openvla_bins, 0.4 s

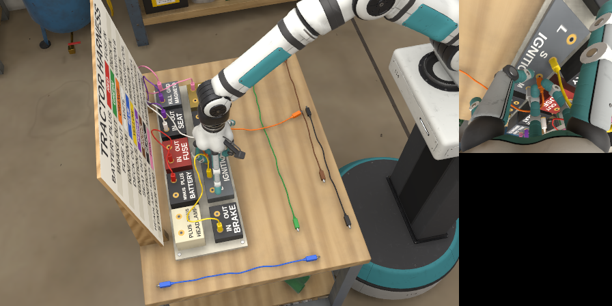R -48 8 1311, -5 54 84, -99 -16 5, 20, tips 0 -17 147, 112 -36 130, 11 15 147, -11 14 147, -112 -37 130. Base. Camera 1171, -5 -55 -84

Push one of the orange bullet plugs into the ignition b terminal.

128 129 129 128 128 128 7 128 128 128 128 128 128 128 127 127 128 128 128 128 128 128 128 128 128
